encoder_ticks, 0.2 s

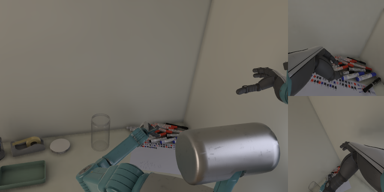R joints 131 21 -48 104 79 -86 124, 399 44 644, 11 89 -44, 99 -13 -1, 96, tips 15 -37 106, 21 130 107, 4 131 108. L joints 30 43 -15 95 17 -45 95, 657 377 97, 64 -46 -61, -60 -80 -3, 15, tips 15 -26 124, 15 -68 125, 6 -44 75. Torso joints 228. Camera -356 25 994, 77 34 -54, 46 -88 11
3540,2282,1507,3227,2945,1066,3455,96,15,-37,106,21,130,107,4,131,108,2386,2532,1874,3127,2245,1537,3134,15,15,-26,124,15,-68,125,6,-44,75,228

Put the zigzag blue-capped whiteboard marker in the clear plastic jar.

3540,2282,1508,3227,2946,1066,3455,96,14,-36,106,21,130,107,4,130,108,2424,2492,1837,3022,2250,1585,3096,15,15,-25,124,15,-68,125,6,-44,74,228
